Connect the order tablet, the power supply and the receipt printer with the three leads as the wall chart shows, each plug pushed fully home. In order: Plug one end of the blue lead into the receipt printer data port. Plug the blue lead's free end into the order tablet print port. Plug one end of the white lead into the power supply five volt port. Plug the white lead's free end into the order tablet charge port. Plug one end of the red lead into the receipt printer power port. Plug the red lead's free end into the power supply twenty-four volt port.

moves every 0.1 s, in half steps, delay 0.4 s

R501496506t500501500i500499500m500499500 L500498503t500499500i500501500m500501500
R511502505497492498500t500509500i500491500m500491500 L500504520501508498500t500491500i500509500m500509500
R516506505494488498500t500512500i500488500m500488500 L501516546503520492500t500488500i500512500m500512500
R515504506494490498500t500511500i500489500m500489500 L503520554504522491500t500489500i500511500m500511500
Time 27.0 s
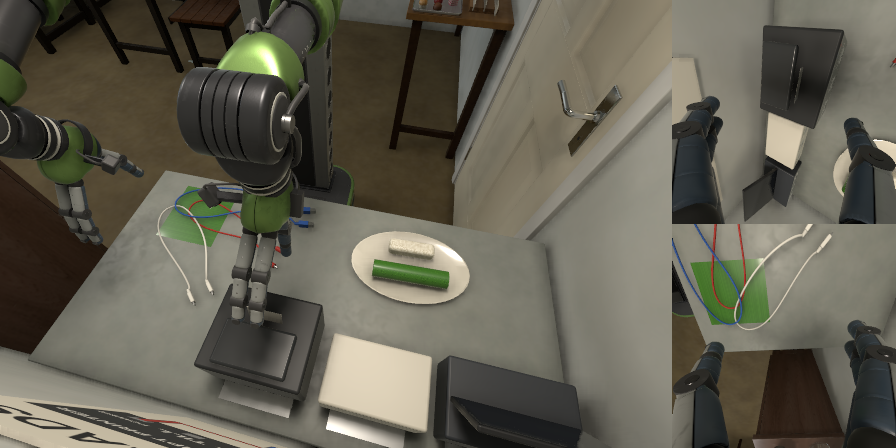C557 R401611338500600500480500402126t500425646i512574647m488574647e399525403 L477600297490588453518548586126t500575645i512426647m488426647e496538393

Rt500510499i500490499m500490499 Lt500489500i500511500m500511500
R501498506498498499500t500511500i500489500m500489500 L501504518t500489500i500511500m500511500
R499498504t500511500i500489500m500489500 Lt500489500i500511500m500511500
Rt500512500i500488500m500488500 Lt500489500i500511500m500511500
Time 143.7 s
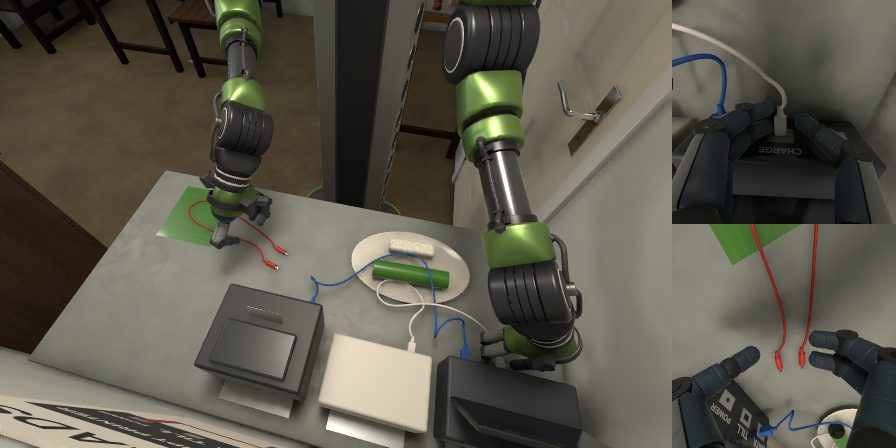C557 R453642341500600500556500583046t500468630i512531631m488531631e450562438 L573646278496600492596501474024t500521645i512480646m488480647e553557367

Lt500495500i500505500m500505500
Lt500495500m500505500
Lt500495500i500505500m500506500
Lt500495500i500505500m500500499
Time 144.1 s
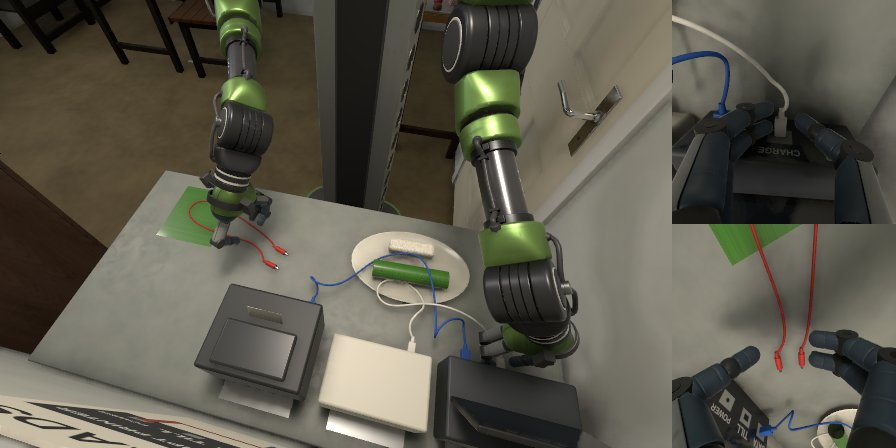C557 R453642341500600500556500583046t500468630i512531631m488531631e450562438 L573646278498600491598500480021t500520645i512481646m488481647e553557367

Lt500495500i500505500m500500499
Lt500495500i500505500
Lt500498499i500501499m500503499
Lt500494497i500505498m500507498
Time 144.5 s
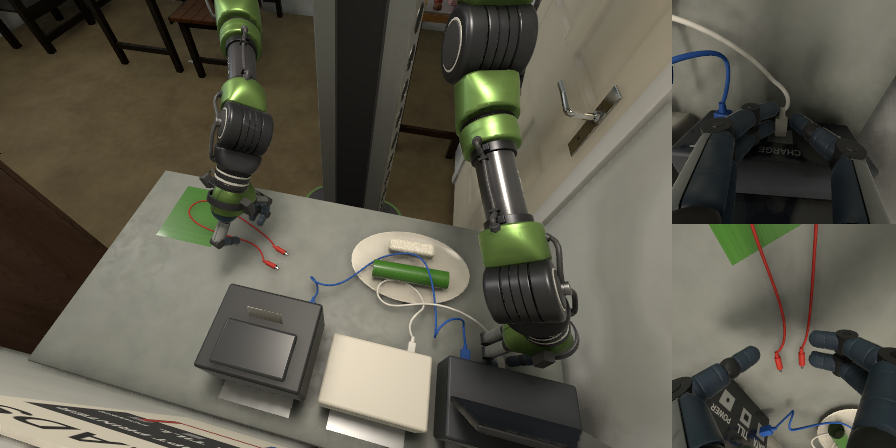C557 R453642341500600500556500583046t500468630i512531631m488531631e450562438 L572646278498600491598500480011t500514645i512486647m488485647e553557367

Lt500490495i500509496m500511497
Lt500489495m500511497
hold
Li500509497
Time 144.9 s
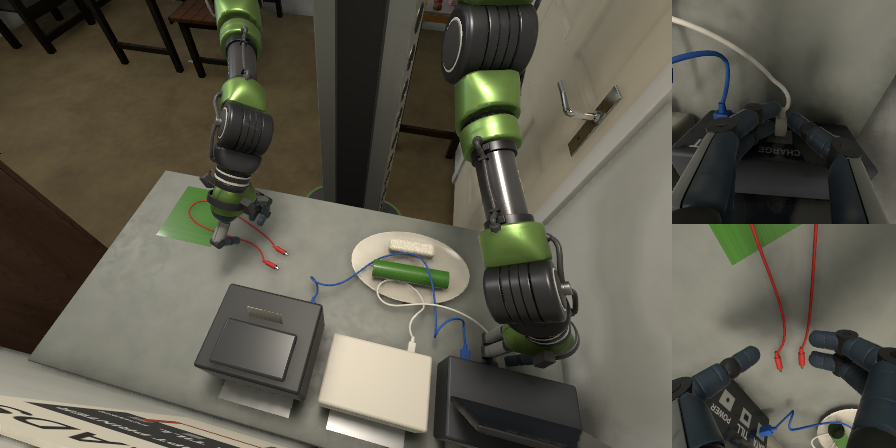C557 R453642341500600500556500583046t500468630i512531631m488531631e450562438 L572646278498600491598500480008t500512645i512488647m488485646e553557367

hold
hold
L500498500499502502500t500485493i500513495m500514495
L501498496499506502500t500483492i500514494m500515494
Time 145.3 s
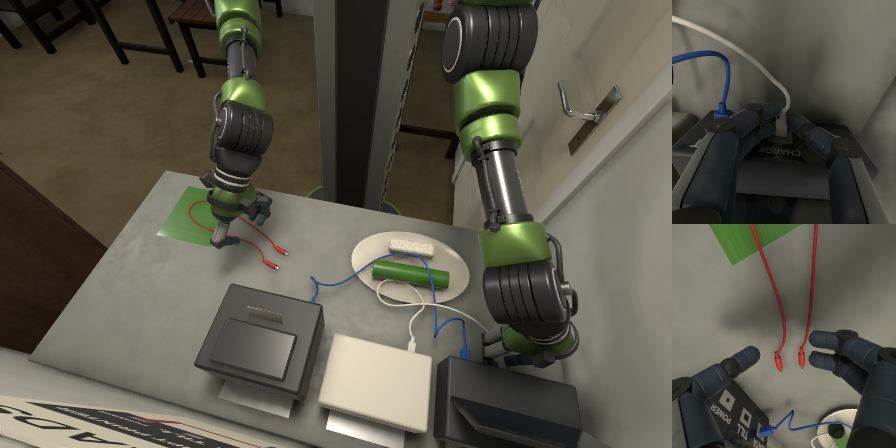C557 R453642341500600500556500583046t500468630i512531631m488531631e450562438 L572646278498600491598500480006t500511645i512489647m488486647e553557367

L500498493500508503500
L500498490500510503500i500514494m500515494
L499498487500510503500
L499496484500510503500
L499496482499510502500
